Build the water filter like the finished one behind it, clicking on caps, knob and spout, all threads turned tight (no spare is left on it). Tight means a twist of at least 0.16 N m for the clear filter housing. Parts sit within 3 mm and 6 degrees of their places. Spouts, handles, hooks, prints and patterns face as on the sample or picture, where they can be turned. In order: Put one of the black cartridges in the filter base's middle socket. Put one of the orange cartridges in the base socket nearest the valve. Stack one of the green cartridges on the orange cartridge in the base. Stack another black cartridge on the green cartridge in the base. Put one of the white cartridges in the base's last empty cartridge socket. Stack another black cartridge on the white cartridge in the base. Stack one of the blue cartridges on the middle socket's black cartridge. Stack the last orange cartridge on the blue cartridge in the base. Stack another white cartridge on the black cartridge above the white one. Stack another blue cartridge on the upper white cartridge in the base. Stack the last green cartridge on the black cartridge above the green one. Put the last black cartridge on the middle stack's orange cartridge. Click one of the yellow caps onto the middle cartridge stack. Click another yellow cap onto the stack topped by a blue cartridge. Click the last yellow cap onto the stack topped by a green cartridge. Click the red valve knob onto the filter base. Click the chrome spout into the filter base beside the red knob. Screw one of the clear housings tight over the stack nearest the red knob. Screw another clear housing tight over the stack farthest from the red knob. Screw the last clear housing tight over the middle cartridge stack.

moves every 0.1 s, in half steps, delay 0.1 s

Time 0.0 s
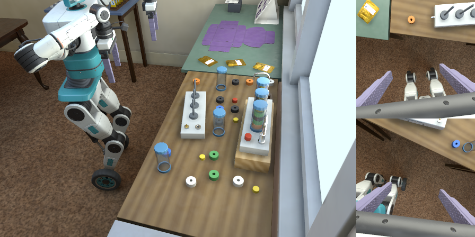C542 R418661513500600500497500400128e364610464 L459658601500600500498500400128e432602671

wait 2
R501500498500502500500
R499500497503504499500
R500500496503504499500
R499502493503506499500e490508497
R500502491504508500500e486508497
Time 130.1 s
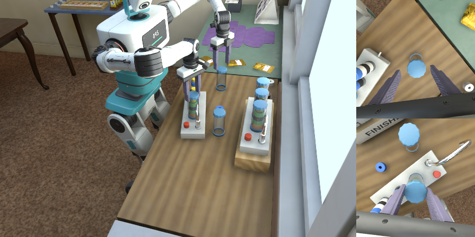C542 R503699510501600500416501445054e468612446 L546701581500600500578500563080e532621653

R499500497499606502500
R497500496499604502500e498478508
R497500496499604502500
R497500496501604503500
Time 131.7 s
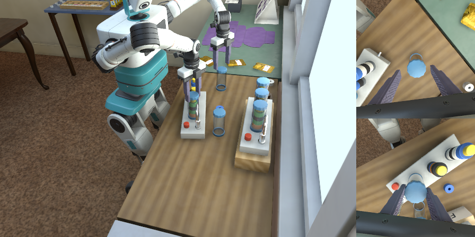C542 R503699510499600500584501555054e466594457 L546700581500600500578500563080e532621653

R497500501500604500500
R499500502500580500515
R499500502500538500500
hold
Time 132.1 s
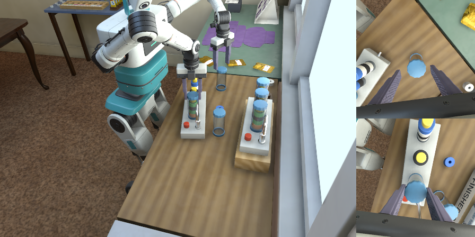C542 R503699510500600500599500486054e465588462 L546701581500600500578500563080e532621653

hold
R500498500
hold
hold
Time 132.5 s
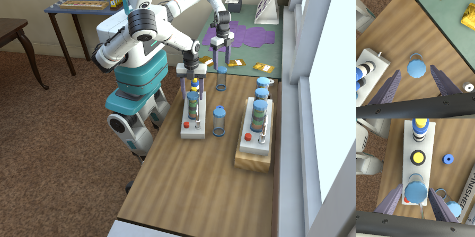C542 R503699510500600500598500482069e465587462 L546700581500600500578500563080e532621653

hold
R500500500500456500500
R500500500500412500500
R501500498501398498500
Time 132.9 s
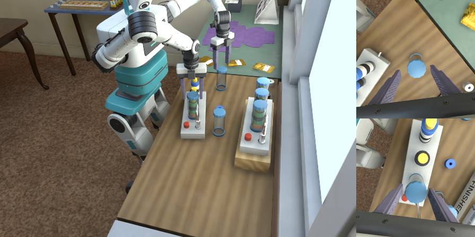C542 R503699510500600500600500505069e465589461 L546700581500600500578500563080e532621653

R501500498501398498500
R500500500500398500500e503524481
R500500500500398500500
R500500500500396500500
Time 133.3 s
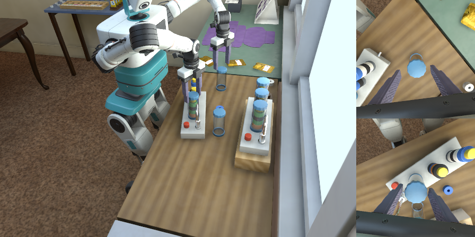C542 R503699510499600500568500574069e466595455 L546701581500600500578500563080e532621653

R500500500501396498500
R500500500501398498500
R500500500500398500500e503518490
R500500500500398500500
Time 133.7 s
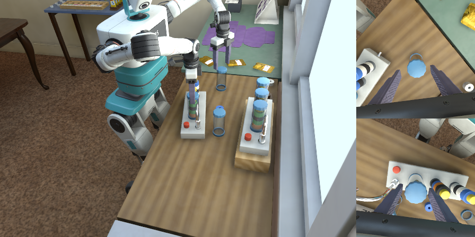C542 R503699510500600500496500600069e467601451 L546700581500600500578500563080e532621653

R500500500501396498500
R498500499501396498500
R500500500500398500500e502516492
R500500500498398499500
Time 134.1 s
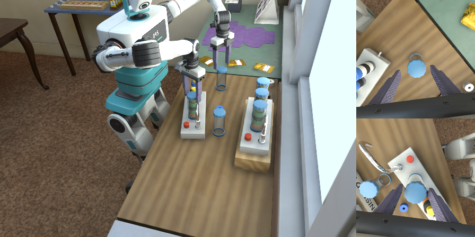C542 R503699509500600500426500568069e467606448 L546700581500600500578500563080e532621653

R502500501500396500500
R500500500500396500500
R500500500500398500500e501512494
R500500500500398500500
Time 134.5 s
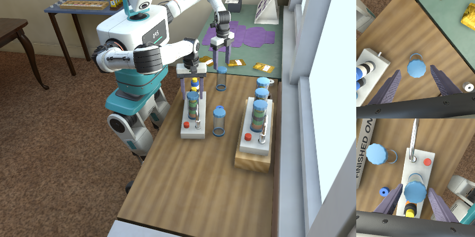C542 R503699510500600500400500496069e468610447 L546700581500600500578500563080e532621653

R500500500500398500500
R500500500500398500500
R500500500500396500500e500510496
R500500500500396500500
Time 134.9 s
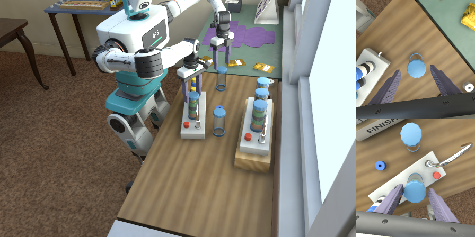C542 R503699510500600500432500427069e468613445 L546701581500600500578500563080e532621653

R500500500500404500500
R500500500500440500500
hold
hold
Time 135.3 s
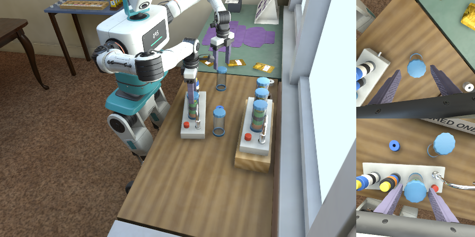C542 R503699510500600500482500402069e468616445 L546700581500600500578500563080e532621653

R500500500500500500460
R500500500500500500460
R500500500500500500460
hold
R500500500500500500460
R499500497500502500490
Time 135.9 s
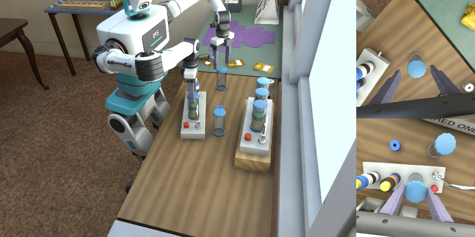C542 R503699510500600500482500402054e468616445 L546700581500600500578500563080e532621653

R499500497500508500490
R499500497500544500490
R499500497500582500500e497480505
R499500497500600500500
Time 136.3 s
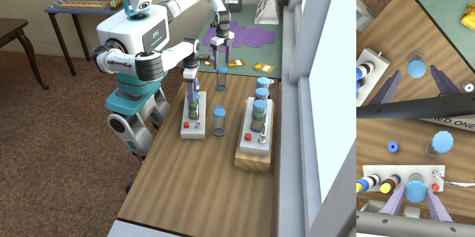C542 R503699510500600500468500405054e468616445 L546701581500600500578500563080e532621653

R499500497500604500500
R499500497500606500500
R499500497499606502500
R499500497499604502500e500480509
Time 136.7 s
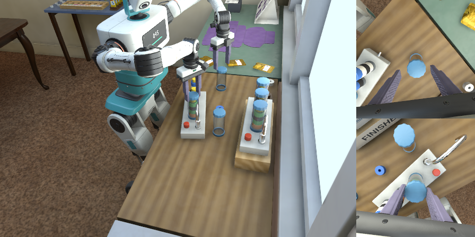C542 R503699510500600500411500454054e468612446 L546701581500600500578500563080e532621653

R499500497499604502500
R497500496499604502500
R497500496499606502500
R497500496501606503500e497478510
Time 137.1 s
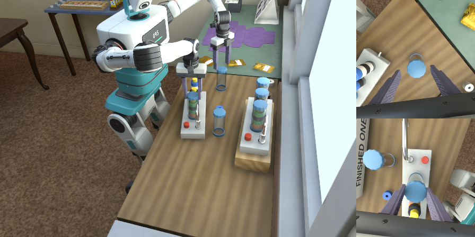C542 R503699510501600500404501529054e468608447 L546701581500600500578500563080e532621653

R497500496501604503500
R496500498501604503500
R496500498501606503500
R496500498501606503500e498478512
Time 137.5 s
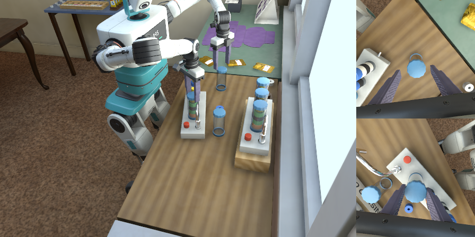C542 R504699510501600500453501588054e467604450 L546701581500600500578500563080e532621653

R496500498501604503500
R496500498502604501500
R496500498502604501500e495474513
R496500500502604501500
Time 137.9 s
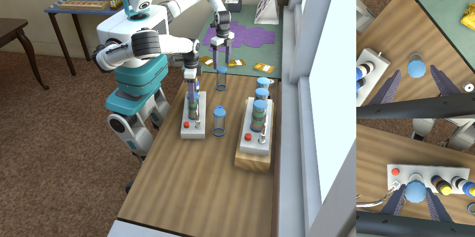C542 R504699510500600499529501596054e467599453 L546701581500600500578500563080e532621653

R497500501502606501500
R497500501502606501500
R497498501502604501500
R497498501500604500500e491468525
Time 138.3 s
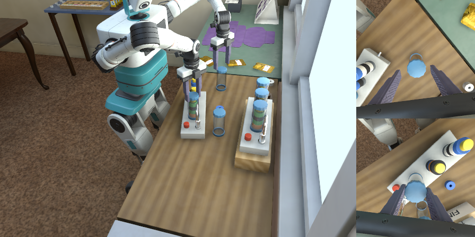C542 R503699510500600499588501547054e466594457 L546701581500600500578500563080e532620653

R497498501500596500515
R499498502500560500500
hold
hold
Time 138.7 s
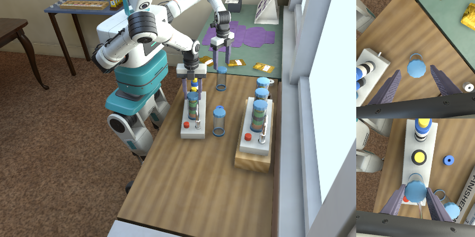C542 R503699510500600500599500484054e465588461 L546701581500600500578500563080e532621653

R500500500
hold
hold
R500500500500456500500
R500500500500414500500
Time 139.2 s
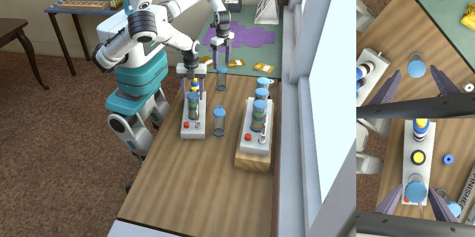C542 R503699510500600500599500483069e465588461 L546700581500600500578500563080e532621653

R501500498500398500500
R501500498501398498500
R500500500501398498500e502522480
R498500499500396500500
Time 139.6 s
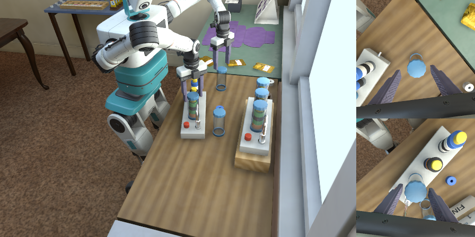C542 R503699510500600500586500551069e466595456 L546701581500600500578500563080e532621654

R500500500500396500500
R500500500500398500500
R500500500501398498500
R500500500501396498500e501518489
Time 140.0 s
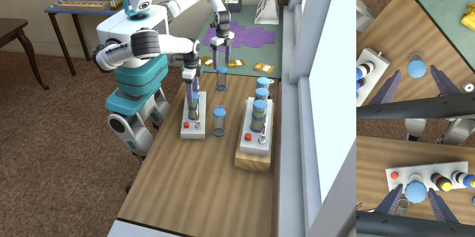C542 R503699510499600500524500597069e467600452 L546701581500600500578500563080e532621653

R500500500500396500500
R499498502500398500500
R500500500500398500500
R500500500501396498500
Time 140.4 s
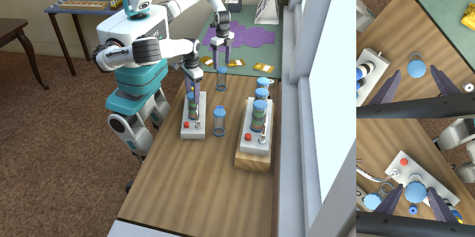C542 R503699510500600500449500586069e467605449 L546701581500600500578500563080e532621653

R500500500501398498500e499514493
R500500500500398500500
R500500500500396500500
R500500500500396500500
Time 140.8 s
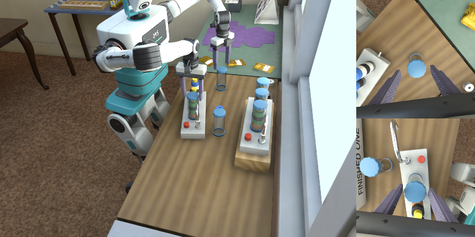C542 R503699510500600500403500525069e467609447 L546701581500600500578500563080e532621653

R500500500500398500500e502512496
R500500500500398500500
R500500500500396500500
R500500500501396498500
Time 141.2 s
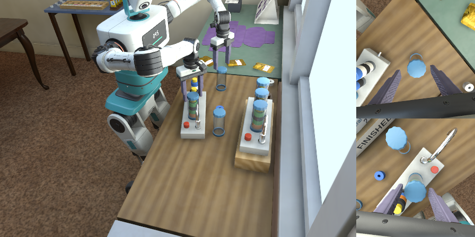C542 R503699510500600500414500449069e468612446 L546701581500600500578500563080e532621653

R501500498501398498500e498510495
R500500500498404499500
R500498500498440499500
R500500500500480500500
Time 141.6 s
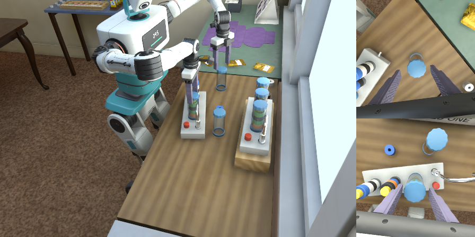C542 R503699510500600500473500404069e468615445 L546700581500600500578500563080e532621653

hold
R500500500500500500460
R500500500500500500460
R500500500500500500460
hold
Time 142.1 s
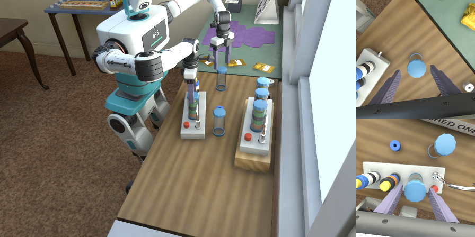C542 R503699510500600500483500402069e468616445 L546700581500600500578500563080e532621653

R500500500500502500460
R499500497499502502490
R499500497499508502490
R499500497500544500490
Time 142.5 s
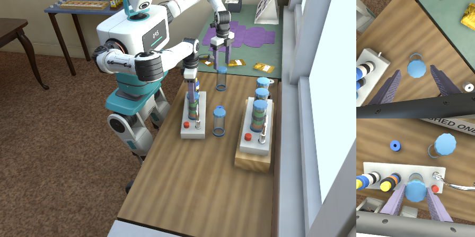C542 R503699510500600501482501402054e468616445 L546700581500600500578500563080e532621653

R499500497498582499500
R499500497499600502500e499480506
R499500497499606502500
R499500497499606502500
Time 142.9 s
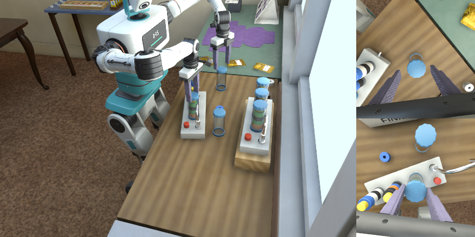C542 R503699510500600501436501423054e468614445 L546700581500600500578500563080e532621653

R499500497499606502500
R499500497499606502500e500480509
R499500497499606502500
R497500496498606504500
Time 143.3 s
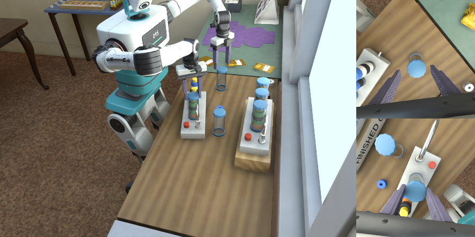C542 R503699510501600501400501491054e467610446 L546701581500600500578500563080e532621653

R497500496498606504500
R496500498501606503500e499478511
R496500498501606503500
R496500498501606503500
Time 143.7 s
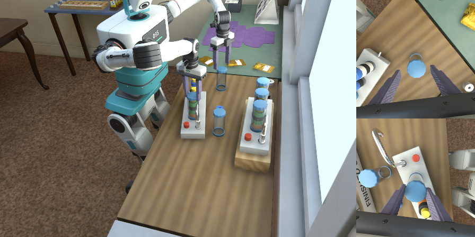C542 R503699510501600500424501565054e467606448 L546700581500600500578500563080e532621653

R496500498503604504500
R496500498503604504500e496478512
R496500498503606504500
R498500499504606502500
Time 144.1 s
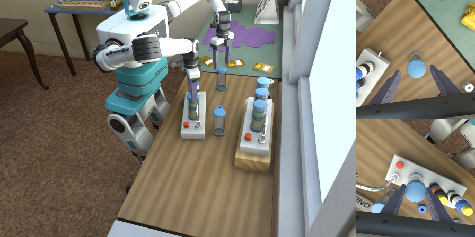C542 R503699510501600499492501600054e467602451 L546701581500600500578500563080e532621653

R498500499502606501500
R498500499503606499500
R498500499503606499500e491470516
R498500499503606499500
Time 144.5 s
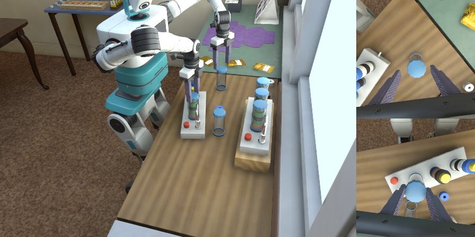C542 R503699510500600499565501576054e467597454 L546701581500600500578500563080e532621653

R498500499501600498500
R498500499501564498500
hold
hold
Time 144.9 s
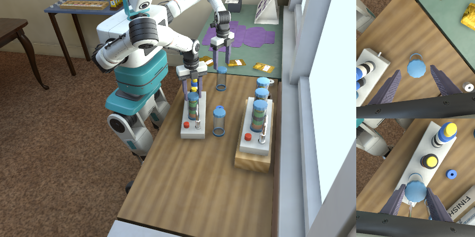C542 R503699510500600500597500523055e466592458 L546701581500600500578500563080e532621653

hold
R498500499499508502520 L502506501
L504512502
L503524504
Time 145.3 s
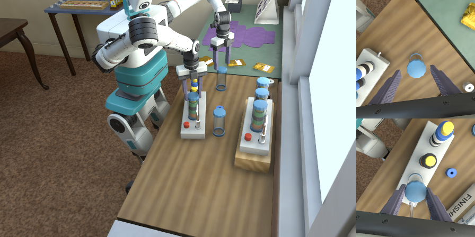C542 R503699510500600500598500521054e466592458 L547701581500600500578500563080e532621653

L501534503e504502493
L500536500
L501530498500500500460
R502498501 L500520500500500500460
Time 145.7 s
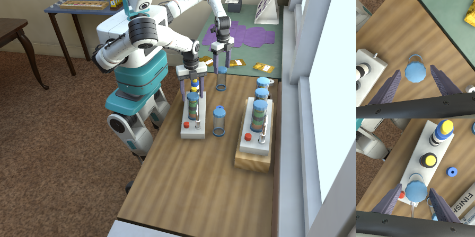C542 R503699509500600500598500519074e465592458 L547708581500600500578500563080e533622653

L500512500500500500460
L500504500500500500460
L500502500500500500490
L500502500500500500490
L500502500500500500490
hold
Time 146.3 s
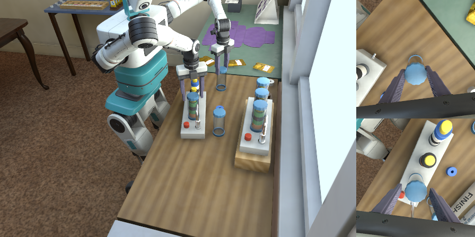C542 R503699510500600500598500518074e466592458 L547710581500600500578500563054e533623652

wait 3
R500490500 L500492500
R500480500500498500500 L500480500
R502466501500490500500 L491460495500490500500
R506454501500482500500 L483444489500480500500
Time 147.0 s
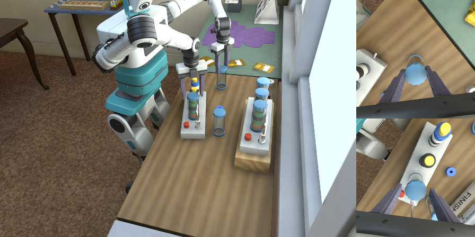C542 R503696510500600500598500520074e465591458 L547707581500600500577500563054e533622652

R523448503500476500500 L471430478500474500500
R541452504500470500506 L460426469500468500500
R557472504500466500500 L453426465500466500500e504454475
R566496499500466500500 L449428464499466502500
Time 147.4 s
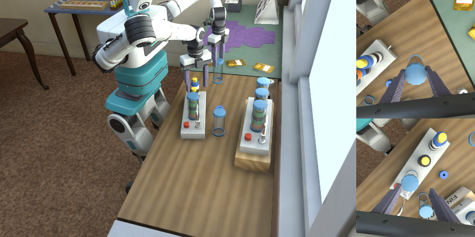C542 R510686510500600500592500539074e463590457 L540692576501600500562500579054e533617651

R564514482501466498500 L449428464501466503500
R557524465501466498500 L448430461502464501500
R547528450499466497500 L446434457500464500500
R538532443498466499500 L441438457499466502500e492442455
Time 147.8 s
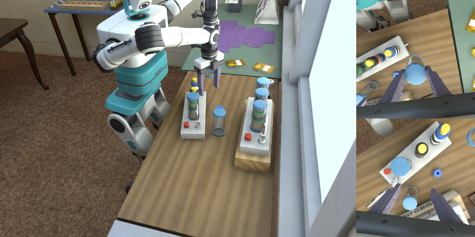C542 R523689506499600500579500562080e470597457 L528676567501600500539499592054e534606643

R533534443500468500500 L436450454499466502500e489440449
R529536445501468498500 L434464451499466502500e489444440
R524532452499472497500 L439482453499470502500
R518528462499476497500 L448498461499476502500
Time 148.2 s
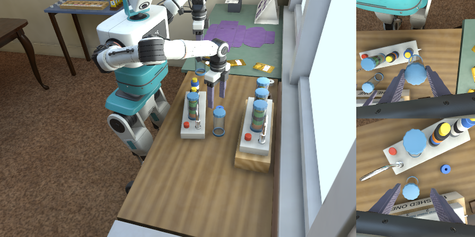C542 R530696493499600500561500579080e471606453 L514667557500600500514500599054e532593631

R511522476498484499500 L466508475500482500500
R508514486500490500500 L480512487500490500500
R503508495 L491508495499496502500
hold
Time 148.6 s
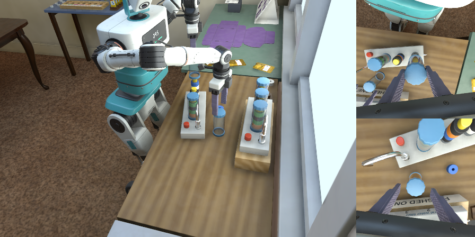C542 R532701489499600500552500586080e472610451 L507668552500600501503499600054e531587622

hold
hold
L502508501
L504518502
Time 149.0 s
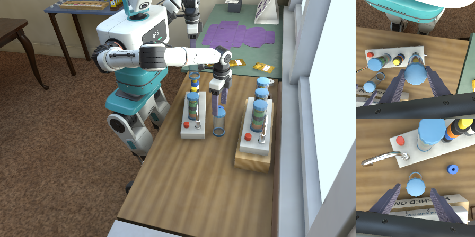C542 R532701489500600500552500585080e471610451 L507669552500600500503500600054e531588622

L502532501
L500546500
L500566500
L501578498
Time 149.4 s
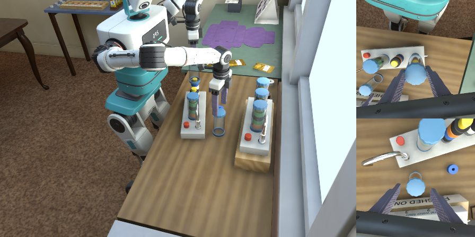C542 R532701489500600500552500585080e471610451 L508677552500600500503500600054e533590621

L500578500e516518470
L500572500
L500556500
L500540500
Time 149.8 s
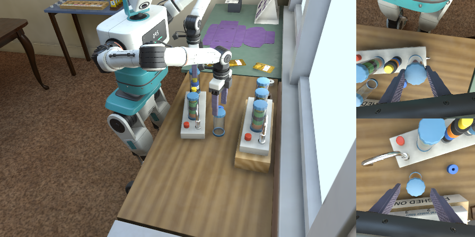C542 R532701489500600500552500585080e471610451 L508694552500600500503500600054e537594614

L500522500
L500510500500506500500
L500504500500542500500
L500504500500580500500
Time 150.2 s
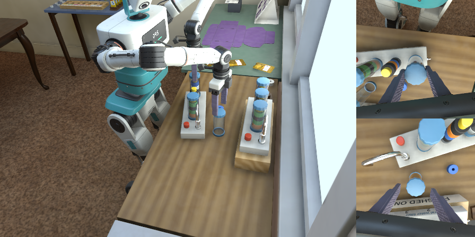C542 R532700489500600500552500585080e471610451 L508698552500600500509500600054e539597612

L500504500498598499500e509516505
L500504500498602499500
L500504500500604500500
L500504500500604500500
